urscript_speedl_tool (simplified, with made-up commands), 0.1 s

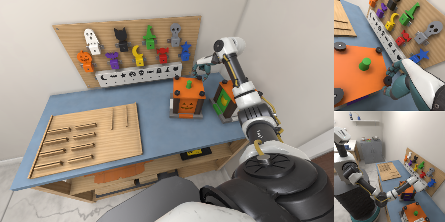R 188 458 617, -3 100 -3, -73 0 68, 34, tips 15 22 124, 24 72 126, 7 72 125, -10 41 65, -21 39 59. Base. Head -29 49. Camera 642, 1 77 63, 100 -1 0

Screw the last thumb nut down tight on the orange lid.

speedl(in_tool([-0.007, 0.003, 0.007, 0.06, -0.03, -1.37]), a=5)
rq_move(163)
set_thumb([0.000, 0.000, 0.000])
set_index([0.000, 0.000, 0.000])
set_middle([0.000, 0.000, 0.000])
set_ring([0.000, -0.008, 0.010])
set_little([0.000, 0.000, 0.000])
set_base([0.000, 0.000, 0.00])
set_head([0.00, 0.00])
